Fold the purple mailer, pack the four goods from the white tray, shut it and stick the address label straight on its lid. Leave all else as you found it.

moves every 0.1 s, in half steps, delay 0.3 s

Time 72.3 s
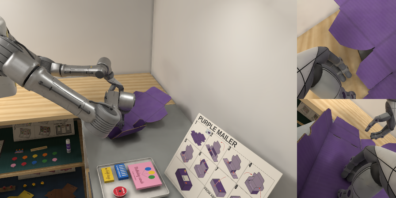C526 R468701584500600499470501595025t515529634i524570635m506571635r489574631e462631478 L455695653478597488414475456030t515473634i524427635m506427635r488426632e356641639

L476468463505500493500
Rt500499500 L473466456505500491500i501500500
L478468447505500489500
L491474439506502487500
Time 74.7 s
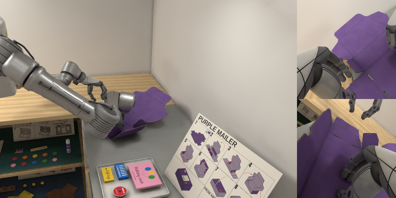C526 R468701584500600499470501595026t515528634i524570635m506571635r489574631e462631478 L434679627519598507409521465030t515473634i525427636m506427635r488426632e318654632

hold
hold
hold
hold
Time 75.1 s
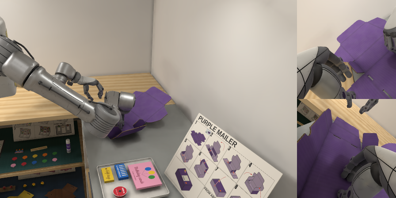C526 R468701584500600499470501595026t515528634i524570635m506571635r489574631e462631478 L432678625524597509409526467030t515473634i525427636m506427635r488426632e312655631

L502502500
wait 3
L478508483500502498500
L454516466500504496500e446506481
L433524452501506494500e423506469
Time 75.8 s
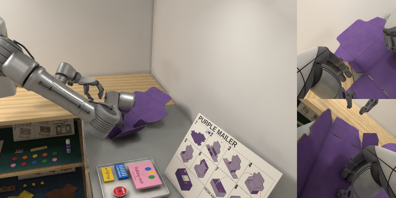C526 R468701584500600499470501595026t515528634i524570635m506571635r489574631e462631478 L432678626524597509409526467030t515473634i525427636m506427635r488426632e313655631

L432530449503508492500e416506458
L448550462e433508454
L476566481e462512461
L504568500e495512475
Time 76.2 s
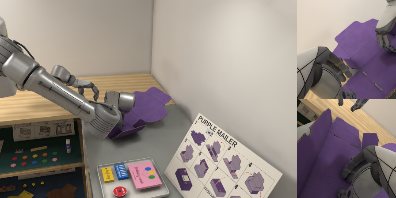C526 R468701584500600499470501595026t515528634i524570635m506571635r489574631e462631478 L426680621526596509409528469030t515473634i525427636m506427635r488426632e303656627

L525556511
L542526519498500504500
L551500524497500508500
L560482519497500512500
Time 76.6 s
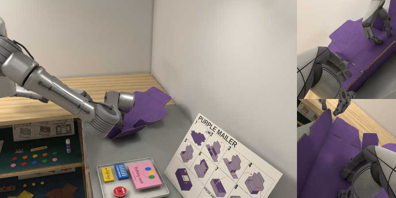C526 R468701584500600499470501595026t515528634i524570635m506571635r489574631e462631478 L418692615529595510409531472030t515473634i525427636m506427635r488426632e294658619

L562478507496500514500
L562478489496500514500t500498500
L558482473494500515500t500497500e589496517
L549490460494500515500
